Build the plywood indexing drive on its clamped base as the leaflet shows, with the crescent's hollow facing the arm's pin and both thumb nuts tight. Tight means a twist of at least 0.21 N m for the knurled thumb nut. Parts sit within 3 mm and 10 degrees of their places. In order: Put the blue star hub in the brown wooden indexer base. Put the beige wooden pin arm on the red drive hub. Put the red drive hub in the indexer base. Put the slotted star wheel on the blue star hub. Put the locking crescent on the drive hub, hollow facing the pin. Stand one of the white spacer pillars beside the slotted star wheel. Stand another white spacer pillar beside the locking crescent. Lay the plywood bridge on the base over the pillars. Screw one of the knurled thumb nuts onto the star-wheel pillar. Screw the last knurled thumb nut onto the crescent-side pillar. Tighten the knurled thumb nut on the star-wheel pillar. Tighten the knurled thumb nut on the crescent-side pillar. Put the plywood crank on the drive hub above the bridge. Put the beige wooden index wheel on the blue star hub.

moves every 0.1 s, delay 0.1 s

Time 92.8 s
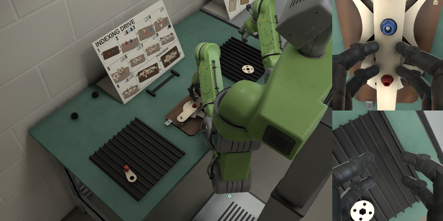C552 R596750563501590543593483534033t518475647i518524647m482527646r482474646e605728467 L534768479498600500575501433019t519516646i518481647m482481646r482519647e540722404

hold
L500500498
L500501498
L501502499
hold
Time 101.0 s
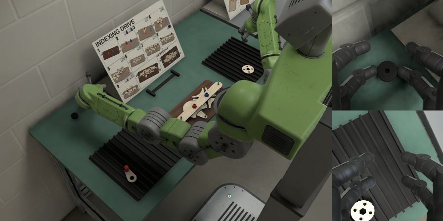C552 R596750563501590543593483534033t518475647i518524647m482527646r482474646e605730468 L416775498488567573599500516044t519530647i518470647m482480646r482520646e488722409

L501499499
hold
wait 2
L499483496
L497466493
L499454486
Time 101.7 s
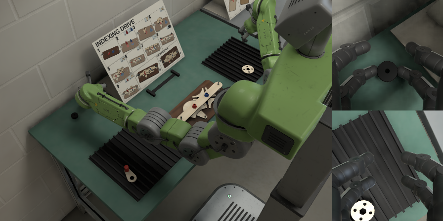C552 R596750563501590543593483534033t518475647i518524647m482527646r482474646e605730468 L416772498488567573599500516044t519530647i518470647m482480646r482520646e488721409

L503451476500501500500
L512461462
L524475454500502499500
L538486459500503499500
L550491472499503500500
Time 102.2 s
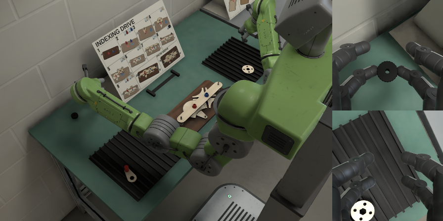C552 R596750563501590543593483534033t518475647i518524647m482527646r482474646e605730468 L421751482488567574599500516044t519530647i518470647m482480646r482520646e495722399

L558496489499503499500
L562499503500503499500
L562502512500503499500
L561503515500503499500e534511492
L561503516500503499500e531510492
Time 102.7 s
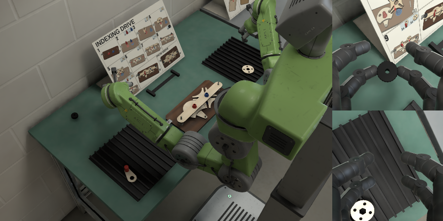C552 R597750563501590543593483534033t518475647i518524647m482527646r482474646e605730469 L451749477490567574599501512044t519530647i518470647m482480646r482520646e518729389

L561503517500503499500e528508491
Re500499501 L561502517500503499500e525506490
L560502516500503499500
L560503516
L560502516500502500500
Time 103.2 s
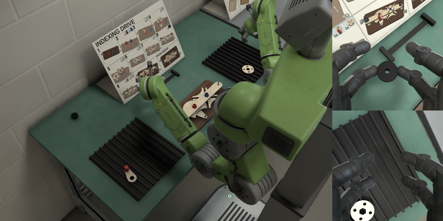C552 R596750563501590543593483534033t518475647i518524647m482527646r482474646e605730469 L484751487494568573600500508044t519530647i518470647m482480646r482520646e533733383

L560502516500503500500
L560502517
L559502517501503499500
L559502516
L559503515500502500500
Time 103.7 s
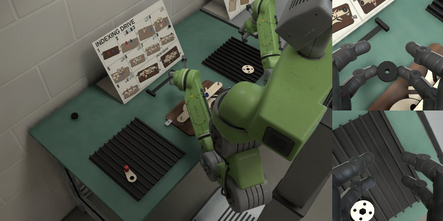C552 R596750563501590543593483534033t518475647i518524647m482527646r482474646e605730469 L517752496496568574600501504044t519530647i518470647m482480646r482520646e540734380

L559503515500502500500
L555504514500503499500
L551505512
L539509507
L527511502
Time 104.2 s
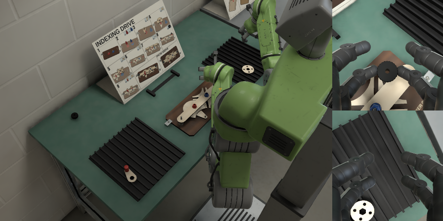C552 R596750563501590543593483534033t518475647i518524647m482527646r482474646e605730469 L548755505499568573600501501044t519530647i518470647m482480646r482520646e543734385

L514507499501501500500
hold
hold
hold
L500499499
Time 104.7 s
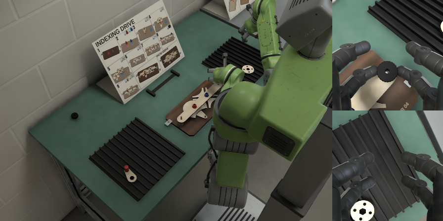C552 R596750563501590543593483534033t518475647i518524647m482527646r482474646e605730469 L556758505499568574600501501044t519530647i518470647m482480646r482520646e544735385

hold
L500500499
L499502499500500499500
L499504500
L500505499
L500505499
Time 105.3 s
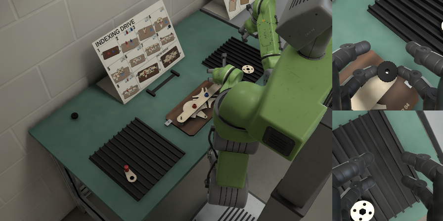C552 R597750563501590543593483534033t518475647i518524647m482527646r482474646e605730469 L555759506500568574600500500044t519530647i518470647m482480646r482520646e544736386

L500505498
L500505498
L500505498
L500505499
L500504499
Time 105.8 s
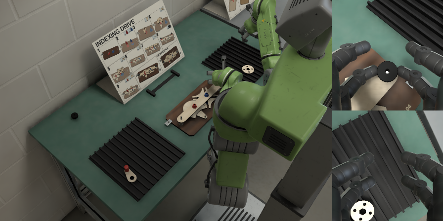C552 R597750563501590543593483534033t518475647i518524647m482527646r482474646e605730469 L555763506500568574600500500044t519530647i518470647m482480646r482520646e544736385

L500503498
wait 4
L500500499
hold
hold
Lm500492500r500509500
Lm500492499r500508499
Lr500508499
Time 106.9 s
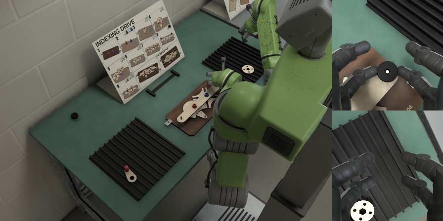C552 R597750563501590543593483534033t518475647i518524647m482527646r482474646e605730469 L555764506500568574600500501044t519530647i518470647m482479645r482521645e544737385

Lm500491500r500507500
L500499498m500496501r500503501
Lm500498502r500501502
hold
Lm500501501
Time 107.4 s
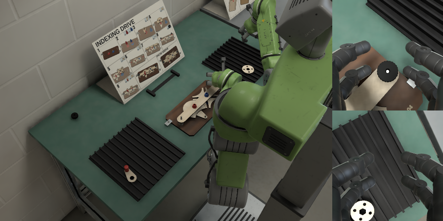C552 R596750563501590543593483534033t518475647i518524647m482527646r482474646e605730469 L555764506500568574600500501044t519530647i518470647m482469646r482530646e544737385

Lr500499500
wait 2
L496487497500499500500
L488475496499498499500
L469476491497495498500
L451485487495492497500
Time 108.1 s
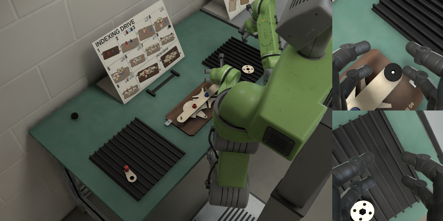C552 R597750563501590543593483534033t518475647i518524647m482527646r482474646e605730469 L551758505499569573600498503044t519530647i518470647m482470647r482530646e544735385

L443491484494490497500
L442494484495490497500
L442496484495490498500
L442496484495489498500
L442496485495489498500
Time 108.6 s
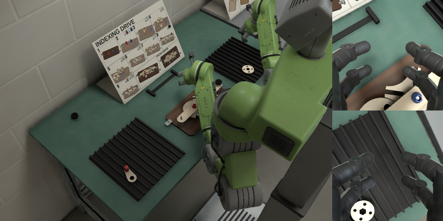C552 R596750563501590543593483534033t518475647i518524647m482527646r482474646e605730469 L520754497491576565598494521044t519530647i518470647m482470647r482530646e540732384

L441497484495489498500
L442497484495489499500
L442497484496489499500
L442496484496489499500
L442496485496489500500
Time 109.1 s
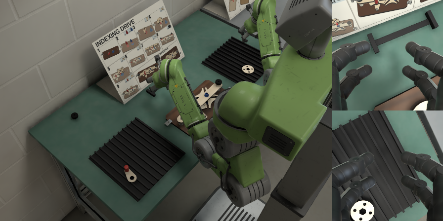C552 R596750563501590543593483534033t518475647i518524647m482527646r482474646e605730469 L487753489482581556591492540044t519530647i518470647m482470647r482530646e534728389

L443496485497488500500
L443497484497488500500
L442497484497488500500
L442496484497488500500
L442496485497489501500
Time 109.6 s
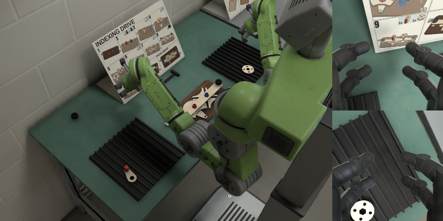C552 R596750563501590543593483534033t518475647i518524647m482527646r482474646e605730469 L455752481473585545580494559044t519530647i518470647m482470647r482530646e522723396

L442497485498489501500
L442497485498488502500
L442498485498488502500
L443500486499488502500
L444503486499488502500
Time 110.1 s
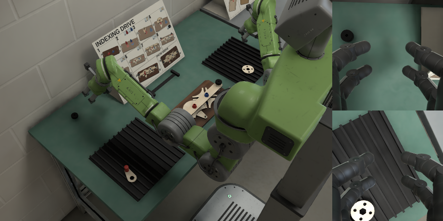C552 R596750563501590543593483534033t518475647i518524647m482527646r482474646e605730469 L423751473464587535566497575044t519530647i518470647m482470647r482530646e505716403

L448511489499490503500
L456519493499493503500
L467520495500496502500
L477516495
L489509497
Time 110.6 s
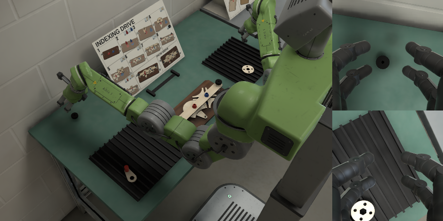C552 R596750563501590543593483534033t518475647i518524647m482527646r482474646e605730469 L398759468459587528555499583044t519530647i518470647m482470647r482530646e489711408

hold
L501499500
hold
hold
hold
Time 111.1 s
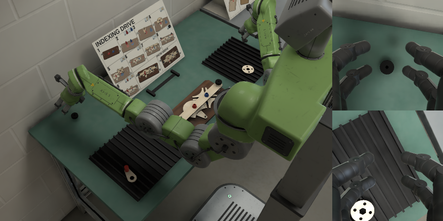C552 R596750563501590543593483534033t518475647i518524647m482527646r482474646e605730469 L396760468458586528555500583044t519530647i518470647m482470647r482530646e488711408

L501499500
L501499501
hold
hold
hold
Re500495498 L501505498e500496501
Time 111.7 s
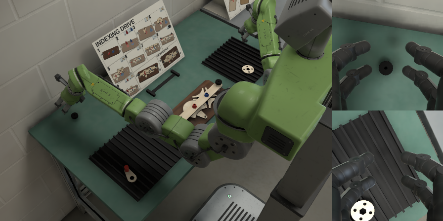C552 R596750563501590543593483534033t518475647i518524647m482527646r482474646e605730469 L396760468458586528555500583044t519530647i518470647m482470647r482530646e488711408

L501512498
L501518498500499500500
L501523497
L501521498
L501519499
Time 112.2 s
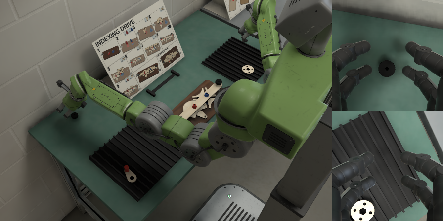C552 R596750563501590543593483534033t518475647i518524647m482527646r482474646e605729468 L396769468458586528555500584044t519530647i518470647m482470647r482530646e488712408

L501515499
L501511499
L501505499
L501500499
hold
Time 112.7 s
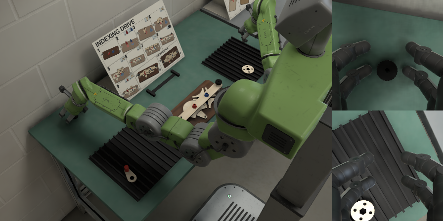C552 R596750563501590543593483534033t518475647i518524647m482527646r482474646e605729468 L396776468458586528554500584044t519530647i518470647m482470647r482530646e488715408

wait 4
L501499498
hold
hold
hold
Lm500507502r500494502
Lm500514497r500486497
Lm500514497r500486497
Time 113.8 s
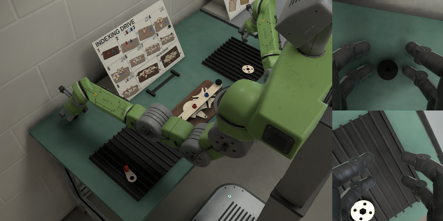C552 R596750563501590543593483534033t518475647i518524647m482527646r482474646e605729468 L396776467457586528554500584044t519530647i518470647m482471647r482529647e488715408

Lm500514496r500486496
Lm500514495r500486495
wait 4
L501485499
L502469499
L507458500500501500500
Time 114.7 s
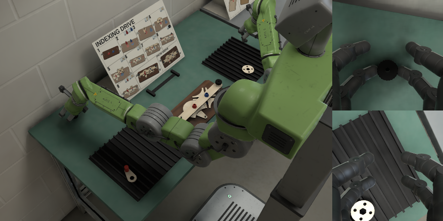C552 R596750563501590543593483534033t518475647i518524647m482527646r482474646e605729468 L396773467457586528554500584044t519530647i518470647m482480646r482520646e488714408

L516455500500502500500
L531463501500504500500
L546477502500505499500
L553488503499506499500e534512490
L555494502499507499500e534514489
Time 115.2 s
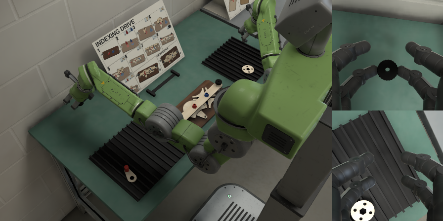C552 R596750563501590543593483534033t518475647i518524647m482527646r482474646e605729468 L409754468458586531559500581044t519530647i518470647m482480646r482520646e498712404

L556498503500507499500e534513488
L555499503500506499500e534511487
L555501503500506499500
L556503503500507499500
L556504503500506499500
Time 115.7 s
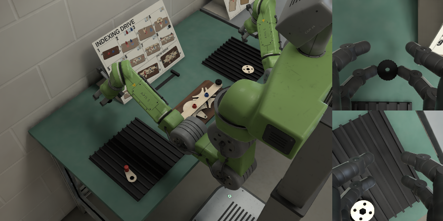C552 R596750563501590543593483534033t518475647i518524647m482527646r482474646e605729468 L439752470462585535568500573044t519530647i518470647m482480646r482520646e517720396

L556505502500506499500
L553505502500506499500
L547505502500505499500
L538504501500504499500
L528504501500503499500
